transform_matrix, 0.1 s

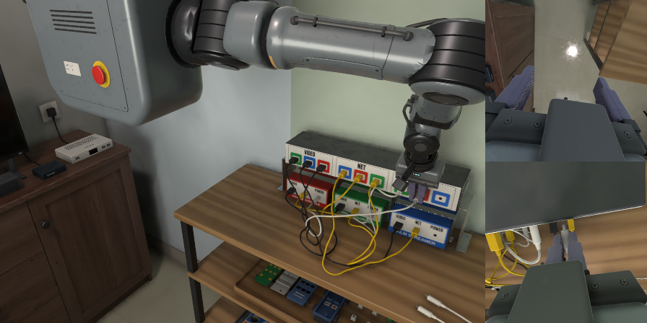R 428 -506 163, 36 0 -93, 0 -100 0, 11. L 360 370 359, 0 0 -100, 0 -100 0, 94. Base. Camera -471 -668 704, 69 55 -46, 60 -80 -5
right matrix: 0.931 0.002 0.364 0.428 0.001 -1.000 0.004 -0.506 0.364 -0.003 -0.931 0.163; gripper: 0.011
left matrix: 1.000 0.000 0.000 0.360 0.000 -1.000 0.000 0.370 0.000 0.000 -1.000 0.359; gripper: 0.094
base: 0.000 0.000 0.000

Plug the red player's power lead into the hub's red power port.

right matrix: 0.929 0.002 0.371 0.436 0.003 -1.000 0.000 -0.508 0.371 0.001 -0.929 0.165; gripper: 0.006
